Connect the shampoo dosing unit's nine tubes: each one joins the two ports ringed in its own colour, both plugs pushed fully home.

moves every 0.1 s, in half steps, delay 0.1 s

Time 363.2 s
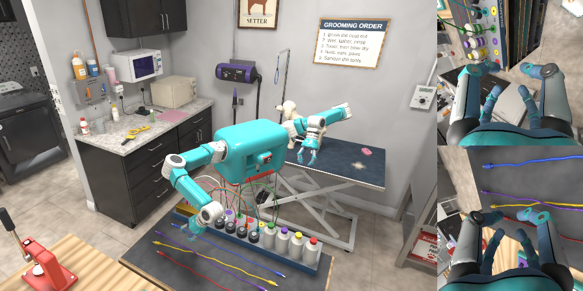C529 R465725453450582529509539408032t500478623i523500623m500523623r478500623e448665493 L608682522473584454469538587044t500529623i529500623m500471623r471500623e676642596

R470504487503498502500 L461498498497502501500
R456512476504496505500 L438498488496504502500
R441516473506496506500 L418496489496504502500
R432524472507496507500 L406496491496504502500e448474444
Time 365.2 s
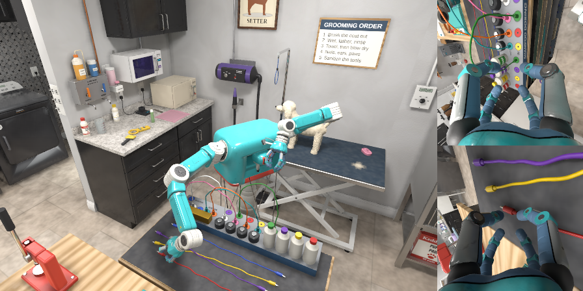C529 R441744444442574534509548413032t500478623i523500623m500523623r478500623e451676489 L566682516467580450473542587044t500529623i529500623m500471623r471500623e650633572

hold
hold
R488502507
R480508513
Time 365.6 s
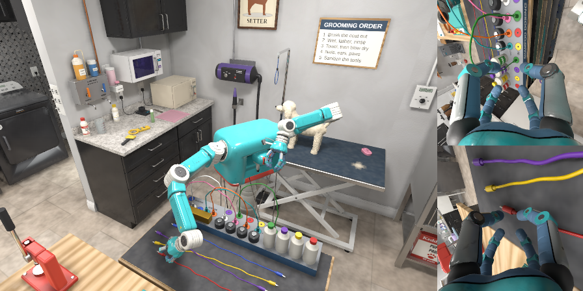C529 R441745444442574534509548413032t500478623i523500623m500523623r478500623e451676489 L566682516467580450473542587044t500529623i529500623m500471623r471500623e650633572

R472514517
R469520518498498499500
R471522515
R481520511
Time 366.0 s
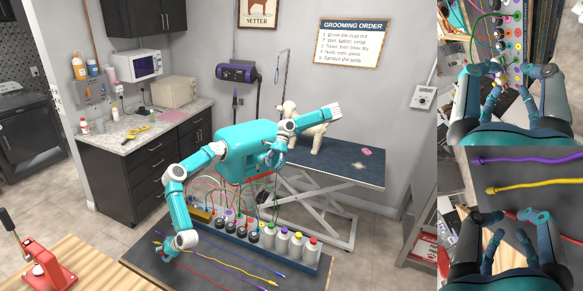C529 R434749447442574534510547412032t500478623i523500623m500523623r478500623e447677492 L566682516467580450473542587044t500529623i529500623m500471623r471500623e650633572

R487516508
R494510506
R495508504
hold
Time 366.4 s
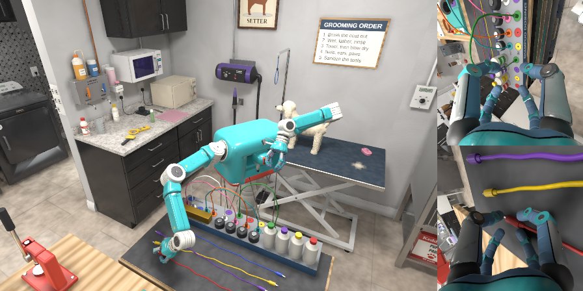C529 R433751448442575533510547412031t500478623i522500623m500522623r478500623e446677492 L567682517467580450473542586044t500529623i529500623m500471623r471500623e650633572

R495508504502500501500
hold
R495506504t500505500i497500501m500497501r504500500
R496502502t500506500i496500501m500496501r505500500
R496498502502498501500r505500500
Rt500506500i495500500m500495500r505500500
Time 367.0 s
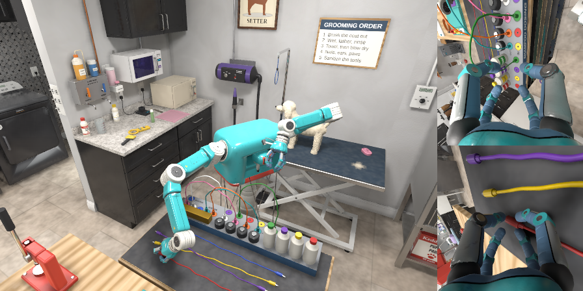C529 R432751448442574533511547412023t500483623i519500623m500519624r481500623e446677492 L566682516467580450473542587044t500529623i529500623m500471623r471500623e650633572

Rt500506500i494500500m500494500r505500500
R499498502t500506500i496500500m500496500r505500500
R499500502t500506500i500500499m500499499r505500500
Rt500506500i500500499r506500500
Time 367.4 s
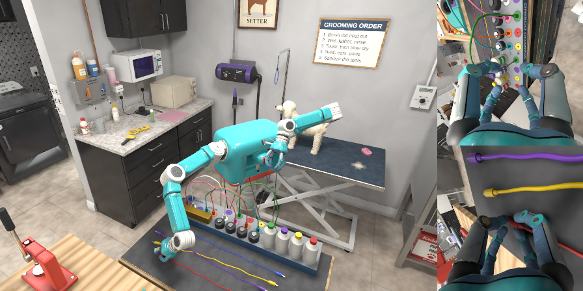C529 R432751448442574533511547413014t500489624i517500624m500517624r486500623e446677492 L566682516467580450473542587044t500529623i529500623m500471623r471500623e650633572

R499500502t500506500r506500500
R500502500t500506499r506500499
Rt500501500r506500500
R500502500t500500499r506500499
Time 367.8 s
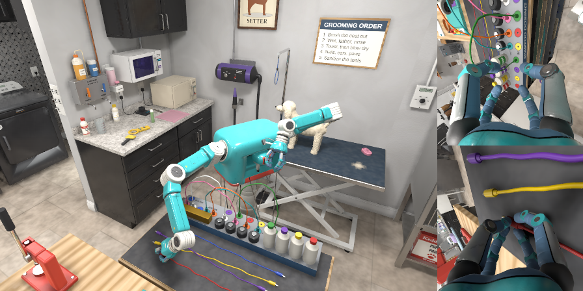C529 R432752448442574533510547413010t500494624i517500623m500517623r491500624e446678492 L567682517467580450473542586044t500529623i529500623m500471623r471500623e650633572

Rt500505497i495500498m500495498r505500497
R500504500t500511495i488500495m500488495r512500492
Rt500515491i481500490m500481490r519500487
Rt500515490i480500489m500480489r520500486
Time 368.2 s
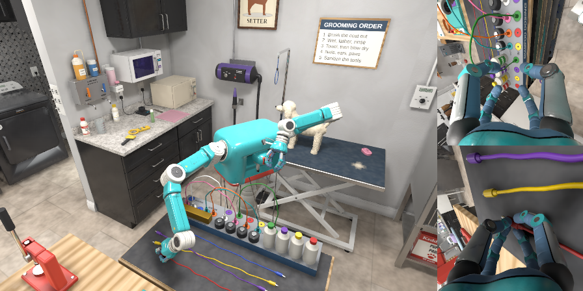C529 R432752448442574533510547413008t500495624i516500623m500516623r493500623e446678492 L567682517467580450473542586044t500529623i529500623m500471623r471500623e650633572

Rr519500487
Rt500514491i482500490
hold
hold
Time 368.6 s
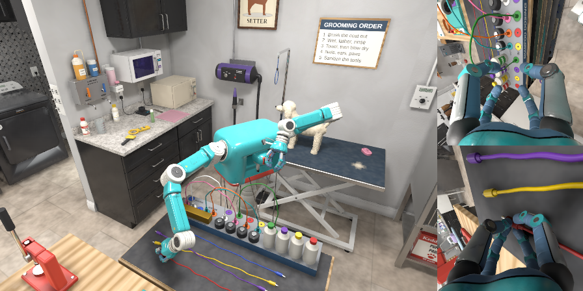C529 R432752448441574533510548413007t500495623i515500623m500515623r493500623e446678492 L567682517467580450473542586044t500529623i529500623m500471623r471500623e650633572

hold
R500500500
R500498500
R500492500
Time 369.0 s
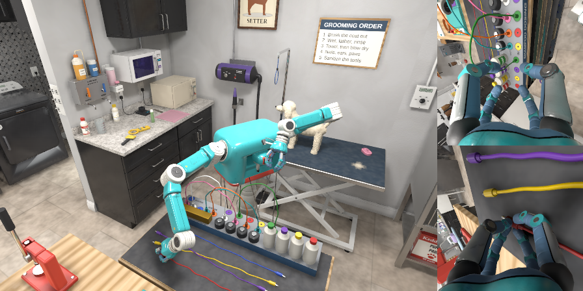C529 R432752448441574533510548413007t500495623i515500623m500515623r494500623e446678492 L566682517467580450473542587044t500529623i529500623m500471623r471500623e650633572

R502484501
R502476501
R502472501t500510495i488500494m500487493r513500492
R500480500
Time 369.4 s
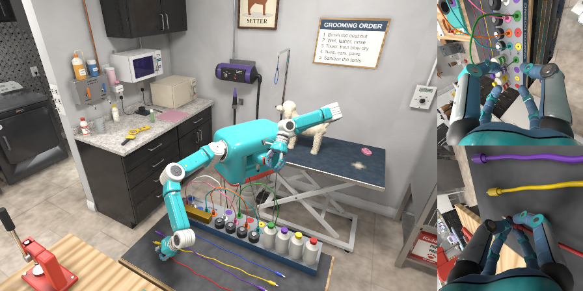C529 R432748448442574533511547413006t500496623i515500623m500515623r494500623e445676493 L566682516467580450473542587044t500529623i529500623m500471623r471500623e650633572

hold
Rm500486493
hold
hold
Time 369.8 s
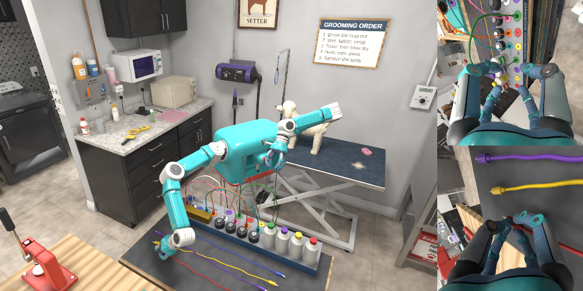C529 R432747448442574533511547413007t500496623i515500623m500516623r493500623e445676493 L566682516467580450473542587044t500529623i529500623m500471623r471500623e650633572

hold
hold
hold
hold
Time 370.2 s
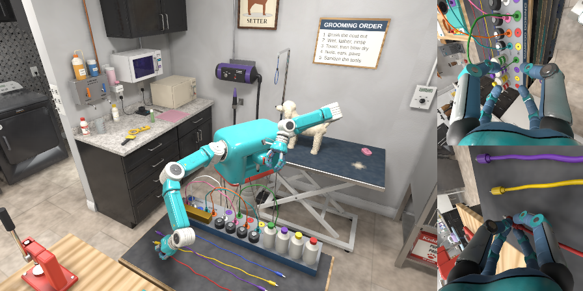C529 R432747448442574533511547413007t500496623i515500623m500516623r493500623e445676493 L566682516467580450473542587044t500529623i529500623m500471623r471500623e650633572

R506482499496496499500m499486493
R513464499492492502500i488501494m499486493
R521442497483488503500i488501494m499486493
R529428493478484505500i488501494m499486493e481458526
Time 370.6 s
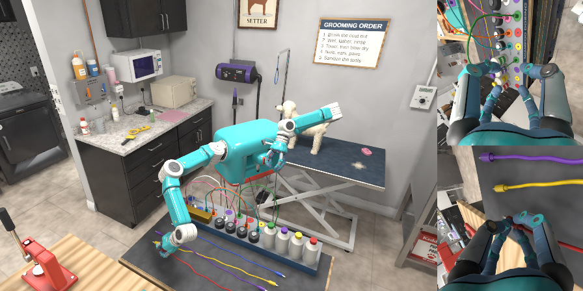C529 R435740447439575525515542410007t500496623i515500623m500516623r493500623e443671496 L566682516467580450473542587044t500529623i529500623m500471623r471500623e650633572

R541416489472480506500i488501494m499486493e481456528
R549410487467476507500i488501494m499486493 L499498502
R553410485464474507500i488501494m499486493
R556414484461474508500i488501494m499486493
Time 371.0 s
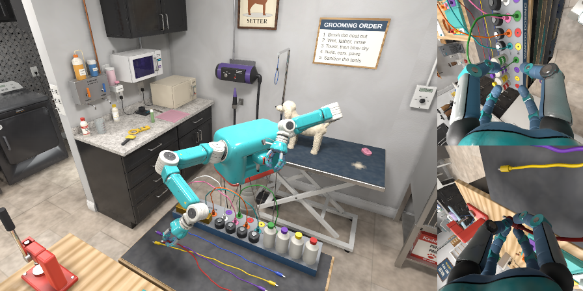C529 R445721443433575495530520407007t500496623i515500623m500516623r493500623e438663502 L566682516467580450473542587044t500529623i529500623m500471623r471500623e650633572

R559418484461474508500i488501494m499486493
R559422484462476511500i488501494m499486493
R560426482462476511500i488501494m499486493
R561428480462476511500i488501494m499486493
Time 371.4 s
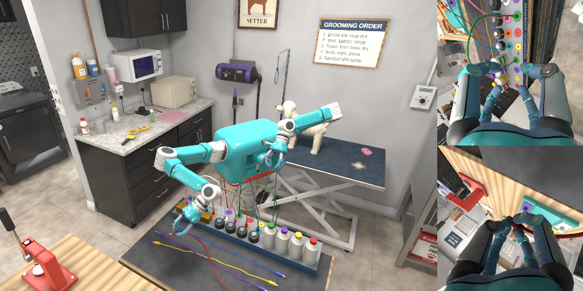C529 R458704438433563461547496412007t500496623i515500623m500516623r493500623e438660503 L566682516467580450473542587044t500529623i529500623m500471623r471500623e650633572

R563430481461476512500i488501494m499486493
R563432481462478514500i488501494m499486493
R561434480464478515500i488501494m499486493
R564436480463478516500i488501494m499486493e528490480
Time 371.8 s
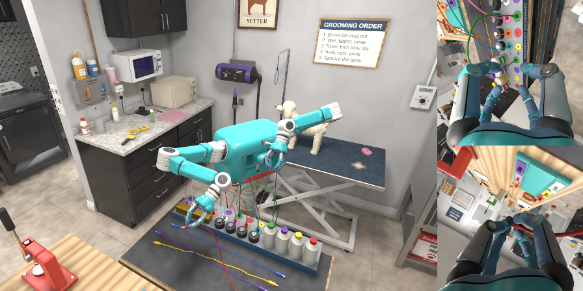C529 R473689433437540434563478426007t500496623i515500623m500516623r493500623e442659500 L566682516467580450473542587044t500529623i529500623m500471623r471500623e650633572

R564436480462478518500i488501494m499486493
R566436479462478521500i488501494m499486493
R568438477464480522500i488501494m499486493
R568440477464480522500i488501494m499486493
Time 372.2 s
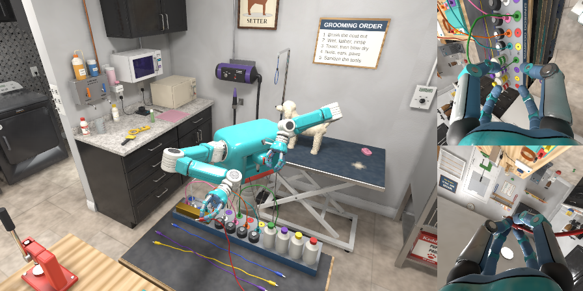C529 R487675427445510417578470445007t500496623i515500623m500516623r493500623e449658495 L566682516467580450473542587044t500529623i529500623m500471623r471500623e650633572

R569440476465480525500i488501494m499486493
R567442475465480527500i488502494m498486493
R569442476467480528500i488502494m498486493
R569442476469480530500i488502494m498486493e537490484
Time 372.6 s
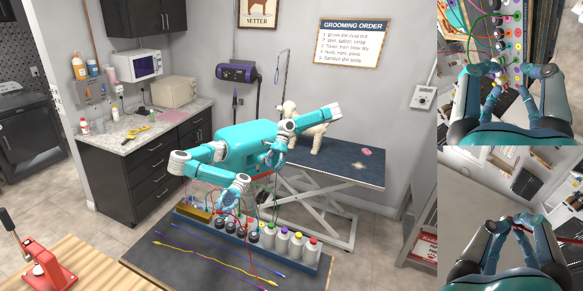C529 R503661421459478411590476465007t500496623i515500623m500516623r493500623e457658490 L566682516467580450473542586044t500529623i529500623m500471623r471500623e650633572

R571440475470482531500i488502494m498486493
R574440475470482531500i488502494m498486493
R573442474472482532500t500510494i487502494m498485492r514500491
R574440472472482535500t500512493i485502493m498483491r516500490
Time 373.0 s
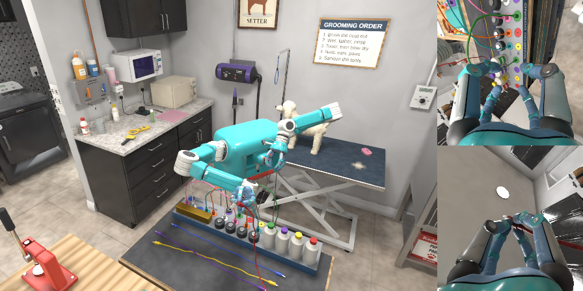C529 R520648415480451415598492481007t500496623i515500623m500516623r493500623e466656486 L566682516467580450473542587044t500529623i529500623m500471623r471500623e650633572

R574440472473482537500t500513491i483502491m498481489r518500488
R574440472474484536500i482502490m498480488r519500487e538486494
R574438472474484536500t500513491i483502490m498480488e542484494
R575436473476484537500i483502490m498481489e542486494
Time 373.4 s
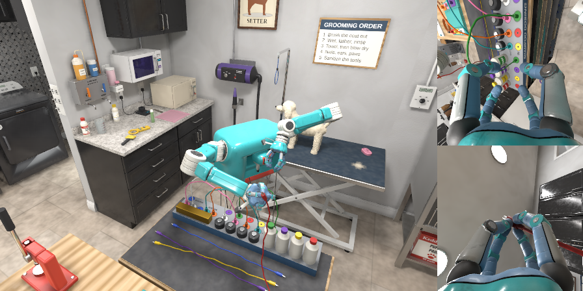C529 R538634408507433426598518493005t500497622i515500623m500515623r493500623e474653485 L566682516467580450473542587044t500529623i529500623m500471623r471500623e650633572

R570440474479486536500i483502490m498481489e539488495
R563442477479488532500i483502490m498481489e540488498
R554446480482490527500i483502491m498481489
R543452485487494523500i483502491m498481489
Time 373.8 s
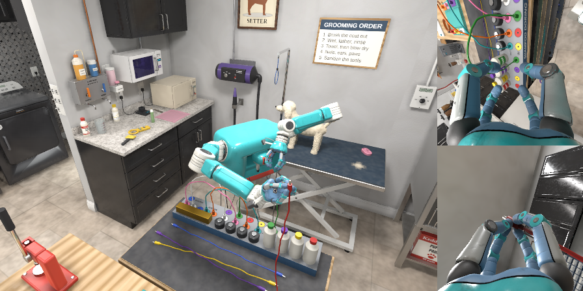C529 R553622403530427439591541497005t500497622i515500622m500515623r493500623e483651484 L566682516467580450473542586044t500529623i529500623m500471623r471500623e650633572

R528460490492496516500t500511494i486502493m498484492r516500490
R516468494493496510500t500509495i489502494m498486493r513500492
R506482499i489502494m498486493
Ri488502494m498486493
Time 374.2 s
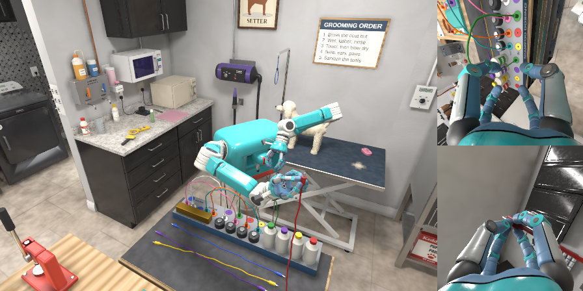C529 R557616401538427444587548497006t500496623i515500623m500516623r493500623e487650484 L566682516467580450473542587044t500529623i529500623m500471623r471500623e650633572

Ri488502494m498486493
Ri488502494m498486493
Ri488502494m498486493
Ri488502494m498486493
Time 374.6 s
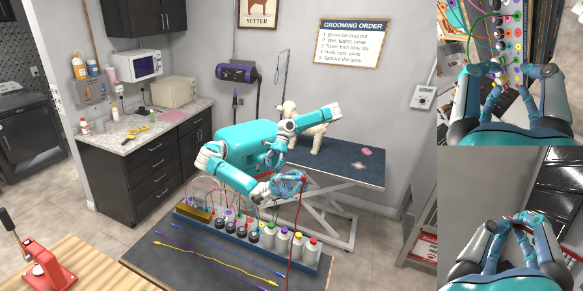C529 R557616401538427444588548497006t500496623i515500623m500516623r493500623e487650484 L566682516467580450473542587044t500529623i529500623m500471623r471500623e650633572

Ri488503494m498486493
R499496504i488503494m497486493
Ri488503494m497486493
Ri488503494m497486493
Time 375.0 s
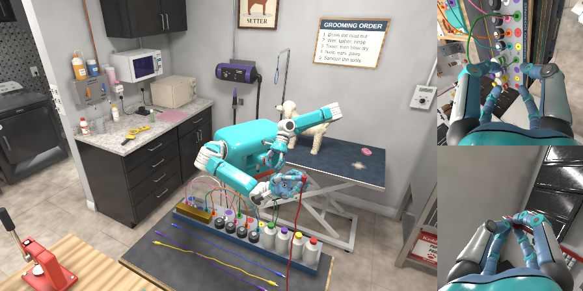C529 R558616401538427444588548497006t500496623i515500623m500516623r493500623e487650484 L566682516467580450473542587044t500529623i529500623m500471623r471500623e650633572

Ri488503494m497486493
Ri488503494m497486493
R499490502i488503494m497486493
R499478502i488503494m497486493
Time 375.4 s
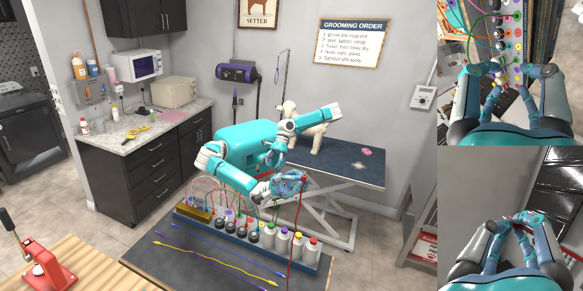C529 R557615401538427443588548497006t500496623i515500623m500516623r493500623e487649484 L566682516467580450473542587044t500529623i529500623m500471623r471500623e650633572

R499466504499500497500i488503494m497486493
R499454509i488503494m497486493
R499442516498500496500i488503494m497486493e505476511
R499434523499500494500i488503494m497486493
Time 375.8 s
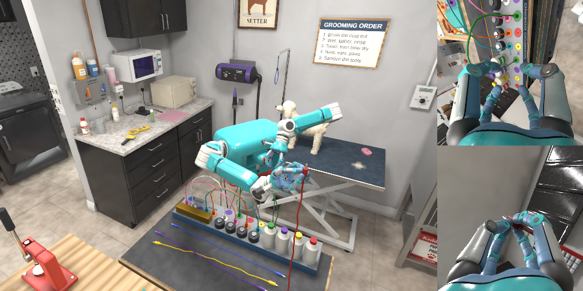C529 R557606402536426444589546496006t500496623i515500623m500516623r493500623e488646485 L566682516467580450473542587044t500529623i529500623m500471623r471500623e650633572

R501430534500500493500i488503494m497486493
R499428545499500490500i488503494m497486493
R499428557499500490500i488503494m497486493
R499428567499502490500i488503494m497486493e485462526
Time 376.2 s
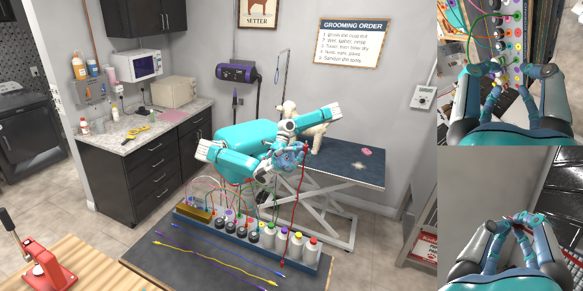C529 R558591412531423444591540496006t500496623i515500623m500516623r493500623e486640489 L566682516467580450473542587044t500529623i529500623m500471623r471500623e650633572

R499426578500502488500i488503494m497486493e486458529
R499424588502500487500i488503494m497486493e485460531
R498426597500500488500i488503494m497486493e481460533
R499434607502498489500i488503494m497486493e479460536
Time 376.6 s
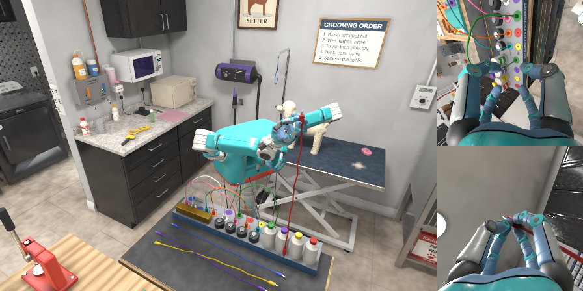C529 R557575430524421443595532496006t500496623i515500623m500516623r493500623e483631496 L566682516467580450473542587044t500529623i529500623m500471623r471500623e650633572

R499442621504498493500i488503494m497486493e474460540
R498452630505498496500i488503494m497486493e470464542
R499464633503498502500i488503494m497486493e469466544
R499474633502498508500i488503494m497486493e466470545
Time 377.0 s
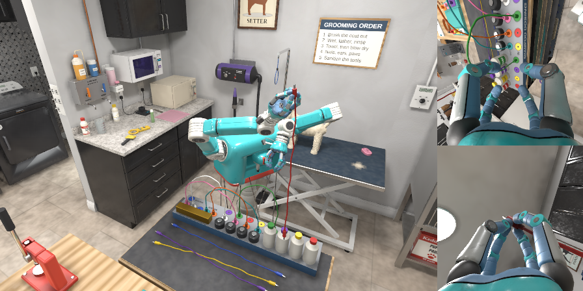C529 R558566457523423441596530499006t500496623i515500623m500516623r493500623e477622505 L566682517467580450473542587044t500529623i529500623m500471623r471500623e650633572

R497482628501498510500t500511494i486503493m497484492r515500491e467474543
R497486620498498511500t500509494i488503494m497486493r514500492e474476540
R500490610497498512500i488503494m497486493e479486529
R498494597497500512500i488503494m497486493e486496515
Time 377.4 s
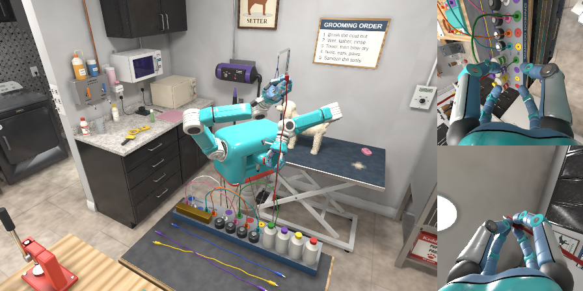C529 R558563484531425442593538500006t500496623i515500623m500516623r493500623e471617514 L566682517467580450473542587044t500529623i529500623m500471623r471500623e650633572

R497496584496500509500i488503494m497486493e493500503
R498496573496500509500t500509495i488503494m497486493e496498502
R500498562496500509500i488503494m497486493e499500502
R499498557496500507500i488503494m497486493e502498504
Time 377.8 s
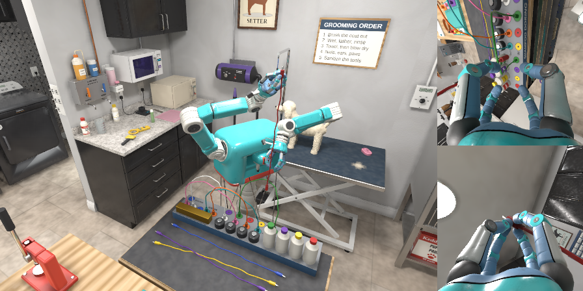C529 R557563501536426443589545499006t500496623i515500623m500516623r493500623e469617515 L566682516467580450473542587044t500529623i529500623m500471623r471500623e650633572

R499498545497500505500i488503494m497486493e502496504
R499496535497500505500i488503494m497486493e502496504
R499498523i488503494m497486493e502498501
Ri488503494m497486493e503500499
